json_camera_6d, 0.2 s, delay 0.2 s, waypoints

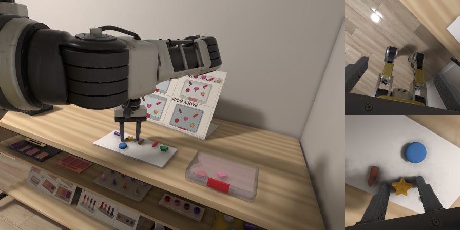R -160 84 794, -10 92 37, -95 2 -30, 46. L -428 -158 545, -9 93 36, 99 6 11, 110. Base. Camera 403, 10 -93 -36
{"right": {"position": [-0.160, 0.084, 0.794], "rotation": [0.288, 0.381, -0.879, -0.953, 0.022, -0.302], "gripper": 0.046}, "left": {"position": [-0.428, -0.158, 0.545], "rotation": [-0.083, -0.372, 0.925, 0.992, 0.057, 0.112], "gripper": 0.110}, "base": [0.000, 0.000, 0.000]}

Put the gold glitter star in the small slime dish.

{"right": {"position": [-0.160, 0.083, 0.794], "rotation": [0.287, 0.382, -0.878, -0.953, 0.022, -0.302], "gripper": 0.006}, "left": {"position": [-0.428, -0.158, 0.544], "rotation": [-0.083, -0.372, 0.925, 0.992, 0.057, 0.113], "gripper": 0.110}, "base": [0.000, 0.000, 0.000]}
